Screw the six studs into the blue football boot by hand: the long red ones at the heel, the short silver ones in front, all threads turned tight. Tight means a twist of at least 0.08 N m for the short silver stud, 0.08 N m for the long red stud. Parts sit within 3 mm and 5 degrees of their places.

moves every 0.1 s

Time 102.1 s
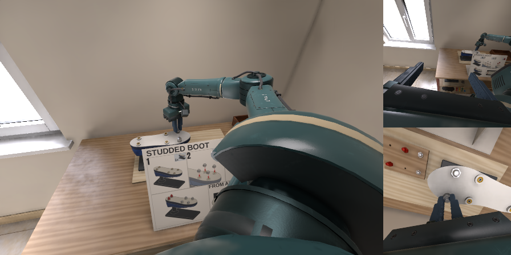C539 R484618393500600500425500434015e545547353 L406509203484545588598514510110e414554125 E446538

R500500500500508500500
R500500500500528500500
R500500500500545500500
R500500500499552500500
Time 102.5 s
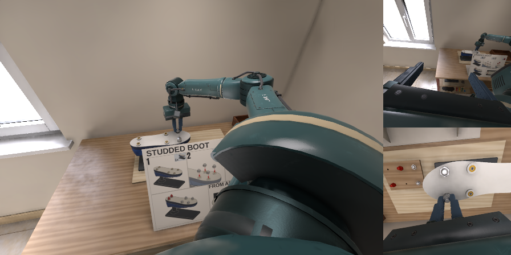C539 R483618393500600500403500475015e546547353 L406509203484545588598514510110e414554125 E446538

R500500500499552500500
R500500500499552500500e499496501
R500500500499553500500
R500500500499552500500
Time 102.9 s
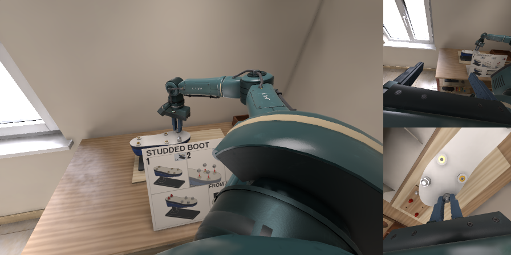C539 R483617393499600500409499541015e545546353 L406509203484545588598514510110e414553125 E446538

R501500500499553500500
R501500500499553499500
R501500500499552499500
R501500500500553499500
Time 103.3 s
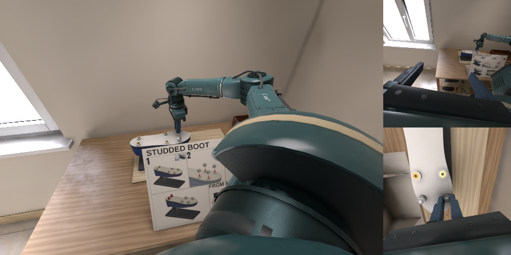C539 R483618393500600500473500596015e546547353 L406509203484545588598514510110e415553125 E446538

R501500500500552500500
R501500500499553500500
R501500500499553500500
R501500500499552499500
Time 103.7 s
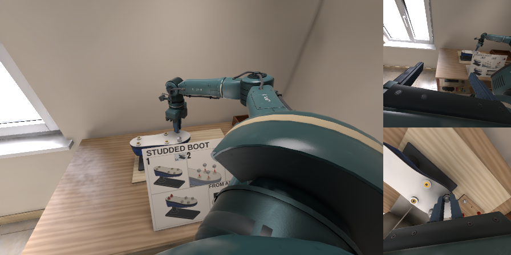C539 R483618394499600501549500587015e546547353 L406509203484545588598514510110e415553125 E446538

R501500500499552499500e499497500
R501500500499552500500
R501500500499553500500
R501500500499553500500
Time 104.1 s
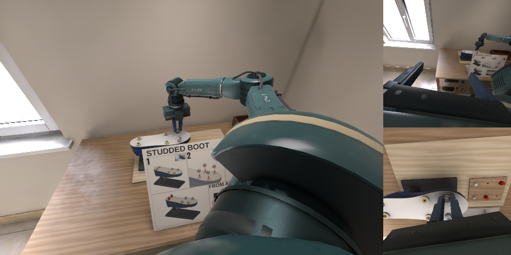C539 R484618394500600500596500528015e545547353 L406509203484545588598514510110e415554125 E446538

R501500500499553499500
R501500499499553499500
R500500499499552500500
R500500499499552500500
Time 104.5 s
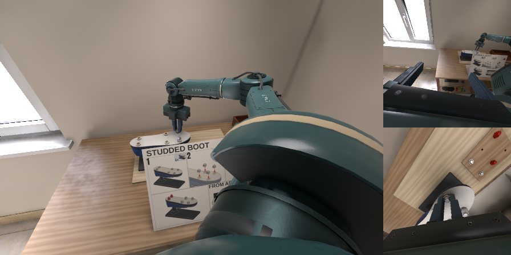C539 R484618394500600500588500452015e545548353 L406509203484545588598514510110e414554125 E446538

R500500500499548500500
R500500500499540500500e498498501
R500500500499530499500
R500500500500522499500
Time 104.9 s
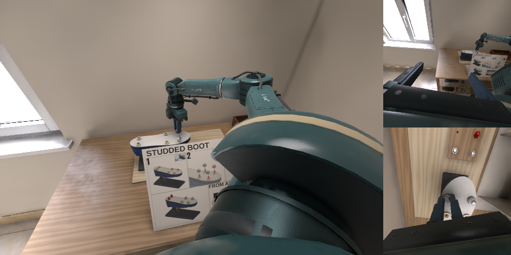C539 R484618394501600500551500414015e545547353 L406509203484545588598514510110e414554125 E446538

R500500500500516500500
R500500500500511500500
R500500500500507500500
hold
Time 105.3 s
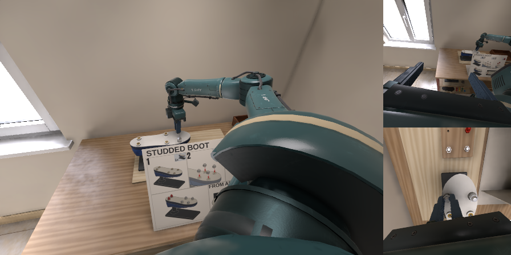C539 R484618394500600500538500408015e545547353 L406509203484545588598514510110e414554125 E446538

hold
R500500500500501500513
hold
hold
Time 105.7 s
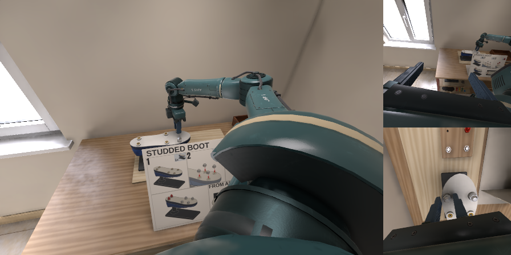C539 R484618394500600500537500407028e545547353 L406509203484545588598514510110e414554125 E446538

hold
R500499500
R501489500500497500500
R503476500500493500500
R518477501500480500500
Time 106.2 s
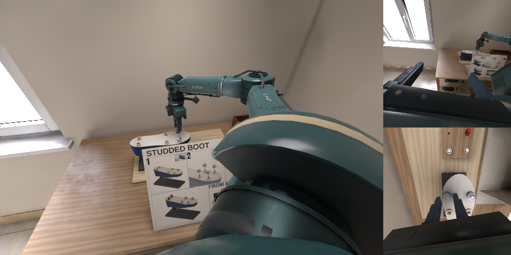C539 R484613394501600500542500409028e546546353 L406509203484545588598514510110e414554125 E446538

R537487503500466501500
R551497505500458501500
R553504505500456500500
R546516504501456500500
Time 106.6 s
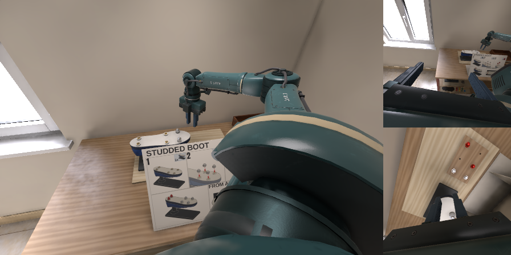C539 R500610395500600500579500439028e561544349 L406509203484545588598514510110e414554125 E446538

R537530504501455500500
R523543503500456500500
R512551502500457500500
R503552500501470500500
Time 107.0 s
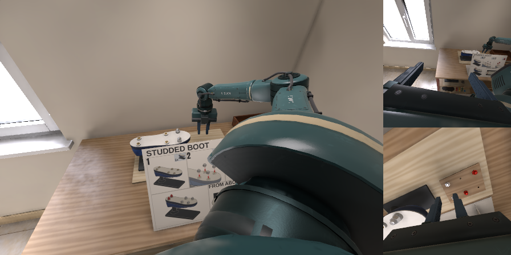C539 R514628396500600499600500508028e564546347 L406509203484545588598514510110e414554125 E446538

R500548500501487500500
R500540500e485509506
R500528500
R499514501
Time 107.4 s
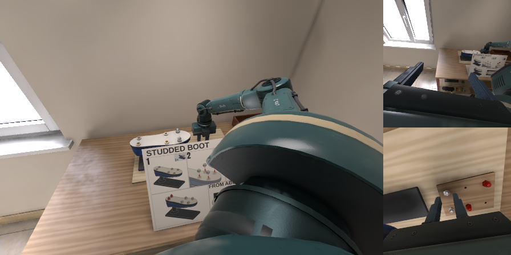C539 R515644396500600500598500520028e558550349 L406509203484545588598514510110e414553125 E446538

hold
R500500500
hold
R500500500
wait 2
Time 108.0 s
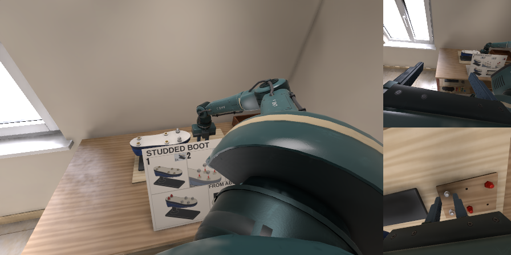C539 R515646396500600500598500520028e557550349 L406509203484545588598514510110e414553125 E446538

R500506500
R500511501
R499513501
R499512500
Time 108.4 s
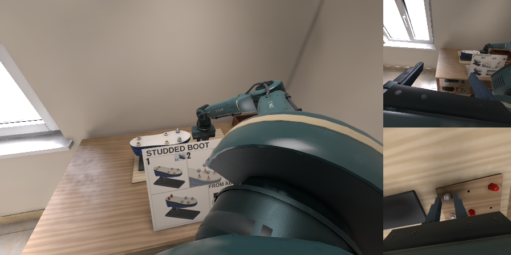C539 R514650396500600500598500519028e556552350 L406509203484545588598514510110e414553125 E446538

R500509500
R500506500
R500503500
hold
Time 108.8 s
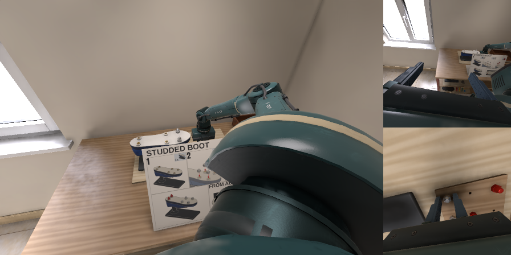C539 R514652396500600500598500520028e554553350 L406509203484545588598514510110e414553125 E446538

hold
R500500500500500500472
hold
hold
hold
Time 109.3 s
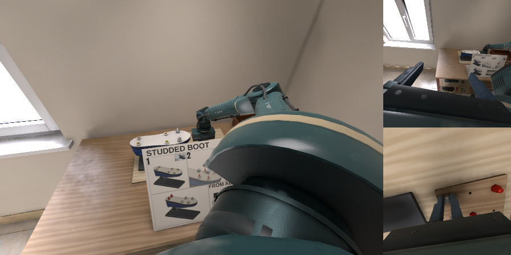C539 R514652396500600500598500520015e554553350 L406509203484545588598514510110e414553125 E446538

hold
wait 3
R501489500
R501477500
R500463500
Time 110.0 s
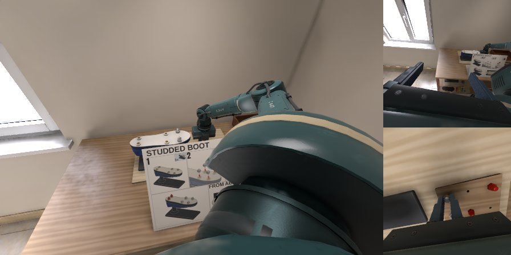C539 R515648396500600500598500520015e557551350 L406509203484545588598514510110e414553125 E446538

R500455499500498500500
R500454500500487499500
R500456500500475499500
R500459500500462500500
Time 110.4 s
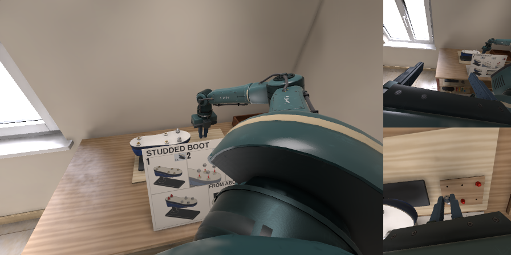C539 R514628396500600501593499538015e564545347 L406509203484545588598514510110e414553125 E446538

R499463499500454500500
R493466496500449500500
R487469493500449500500
R480476490500449499500
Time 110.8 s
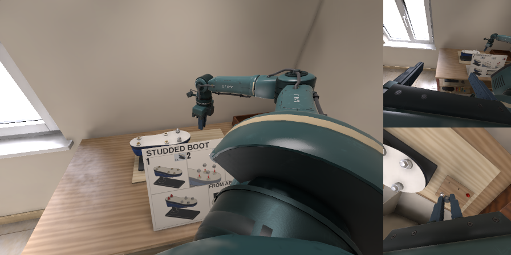C539 R512615395500600500553500585015e567543346 L406509203484545588598514510110e414553125 E446538

R474483488500450499500
R470490485500449500500
R468496484500449500500e486500508
R468499484500449500500e483499508
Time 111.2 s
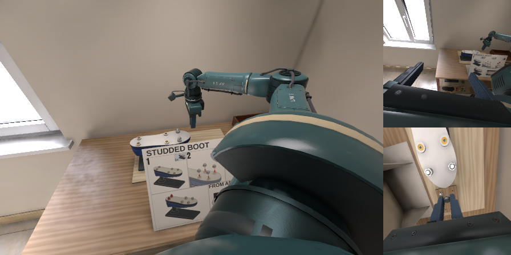C539 R499608389500600500471500596015e562544348 L406509203484545588598514510110e414553125 E446538

R467500485500449500500e482500508
R468501484500449500500e481502507
R468500484500450501500e481502507
R468500484500450501500e478502507
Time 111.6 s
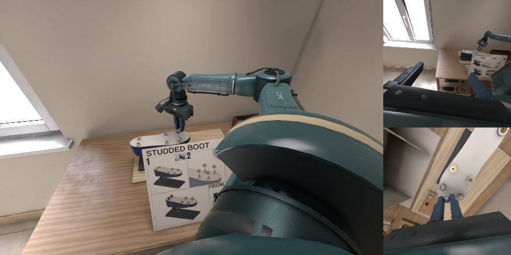C539 R485608382500600500413500549015e553544351 L406509203484545588598514510110e414553125 E446538

R468500484500451500500e479501506
R473500487500459500500
R480500490500469500500
R489500494500482501500
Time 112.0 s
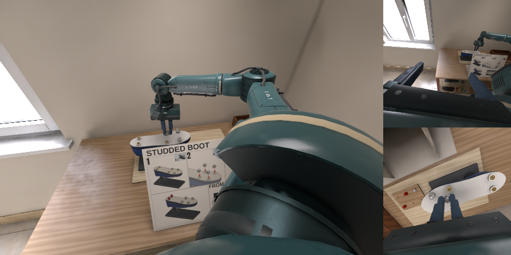C539 R474608376500600500401500490015e545545354 L406509203484545588598514510110e415553125 E446538

hold
hold
hold
hold
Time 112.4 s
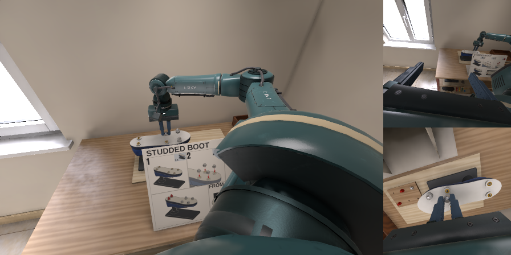C539 R473608376499600500401499484015e545545354 L406509203484545588598514510110e414553125 E446538

R500508499
R500515499
R500517499
R500515499
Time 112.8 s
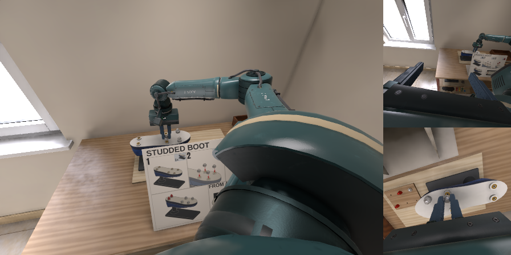C539 R473614375499600500401499484015e544546354 L406509203484545588598514510110e414553125 E446538

R499511500
R499508500
R500505500
R500504500
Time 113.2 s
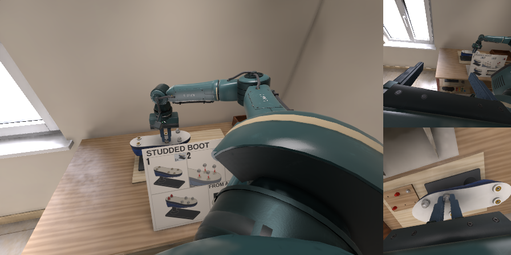C539 R473617375499600500401499484015e544547354 L406509203484545588598514510110e415553125 E446538

hold
hold
hold
R500502500500523499500
R501502500500546499500
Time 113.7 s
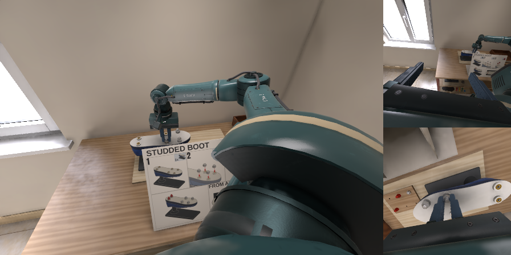C539 R472617375500600500400500497015e543547354 L406509203484545588598514510110e414554125 E446538

R501501500500555500500
R501501500500556500500
R501501500499557500500e500499500
R501501500499557500500
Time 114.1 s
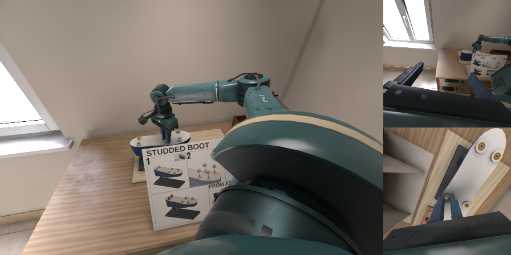C539 R473617375500600500430499572015e544548354 L406509203484545588598514510110e415554125 E446538

R501501500499556500500
R501500500499557499500
R501500500499557499500
R501500500499557500500e498498501
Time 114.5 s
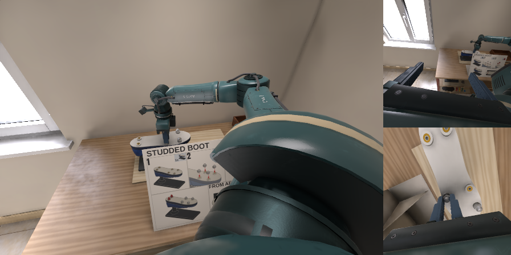C539 R473618375500600500507500600015e543549354 L406509203484545588598514510110e415554125 E446538

R501500500500556500500
R501500500499556500500
R501499500499557500500
R501499500499557499500
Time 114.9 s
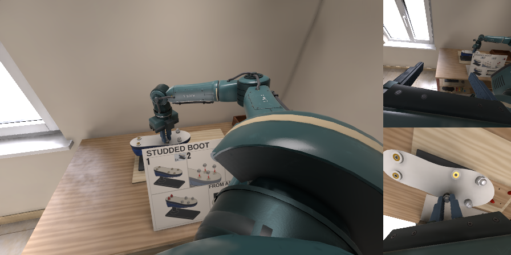C539 R473617375500600500579500562015e544548354 L406509203484545588598514510110e415553125 E446538

R501499500499556499500
R501499500499557500500
R501499500500556500500
R501499500499556500500e498497501
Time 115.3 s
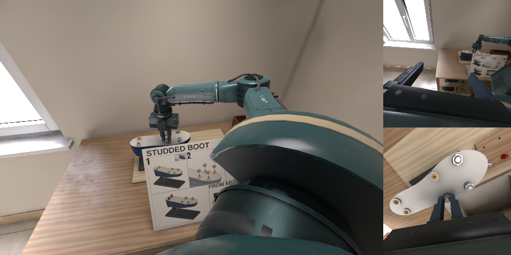C539 R473617375500600500599500483015e544549354 L406509203484545588598514510110e415553125 E446538

R501498500499557500500
R501498500499557499500
R501498500499556499500
R501498500500552500500
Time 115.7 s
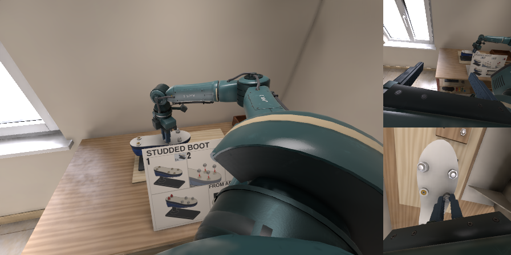C539 R473617375500600500553500415015e544548354 L406509203484545588598514510110e415553125 E446538

R501498500500533500500
hold
hold
R501498500500500500500
hold
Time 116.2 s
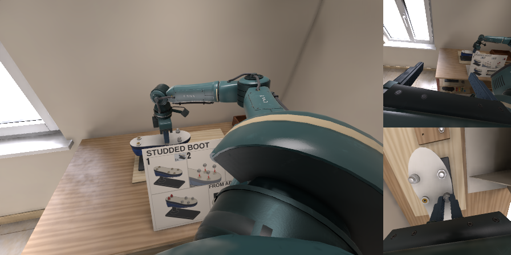C539 R473617375500600500526500403015e544548354 L406509203484545588598514510110e415553125 E446538

hold
R500500500500500500500
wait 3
R501500500500500500510
hold
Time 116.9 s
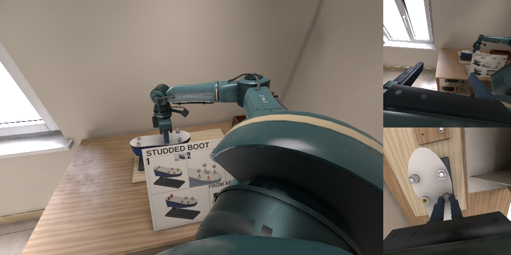C539 R473617375500600500525500403016e544549354 L406509203484545588598514510110e415553125 E446538

hold
hold
R499499500500498500500
R499499500500481500500
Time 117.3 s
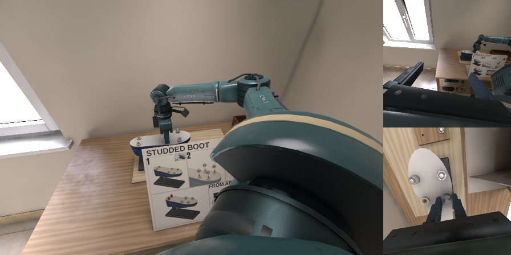C539 R473617375500600500526500404025e544548354 L406509203484545588598514510110e414553125 E446538

R499498500500460500500
R500499500500449500500
R500500500500446500500
R500500500501445500500
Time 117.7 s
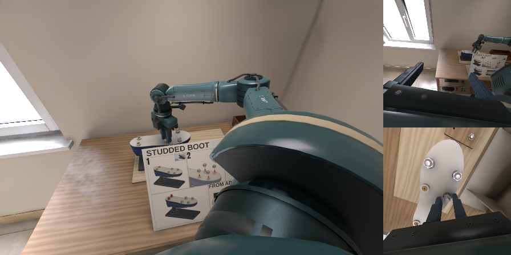C539 R473617375500600499581500441025e543549354 L406509203484545588598514510110e414553125 E446538

R500500500501445500500
R501500500500447500500e501497500
R500500500500447500500
R500500500501446500500
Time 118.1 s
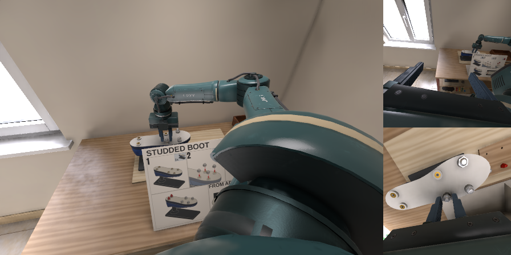C539 R473617375500600500600500508025e543548354 L406509203484545588598514510110e414553125 E446538

R500501500501446500500
R500500500500446500500
R500500500500446500500
R500500500500446501500
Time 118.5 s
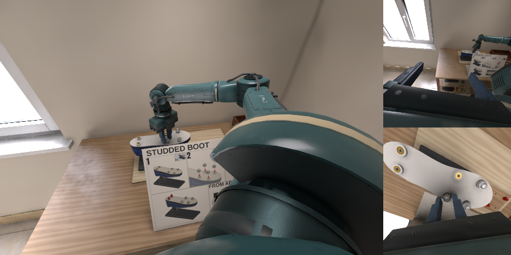C539 R473617375501600500555500584025e543549354 L406509203484545588598514510110e414553125 E446538

R500500500500446501500e501497500
R500500500500446500500
R499500500501446500500
R500501500501446500500
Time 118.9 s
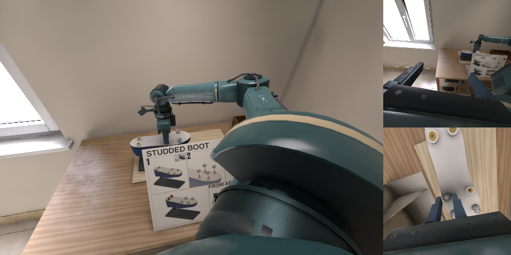C539 R473617375500600500478500598025e543548354 L406509203484545588598514510110e414554125 E446538

R500500500500446500500
R500500500500445500500
R500500500500446500500
R500500500500446500500e501497500
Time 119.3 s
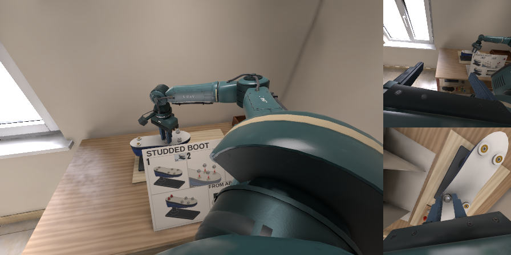C539 R473617375500600500414500551025e543549354 L406509203484545588598514510110e414554125 E446538

R500500500500446500500
R500500500501446501500
R500501500500446501500
R500500500500446500500
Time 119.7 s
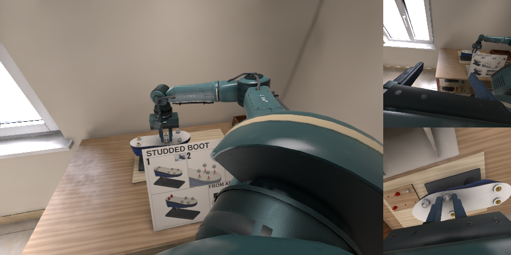C539 R473617375499600500403499475025e544548354 L406509203484545588598514510110e414554125 E446538

R500500500501447500500
R500500500501464500500
R500501500500485500500
hold
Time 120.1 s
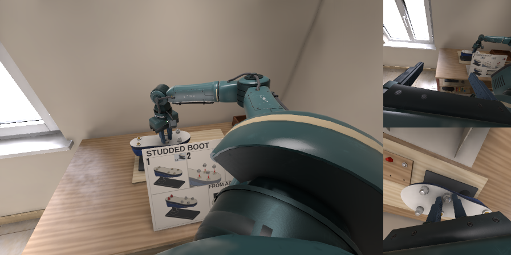C539 R473617375500600500429500429025e544548354 L406509203484545588598514510110e414554125 E446538

hold
R500500500500500500486
hold
hold
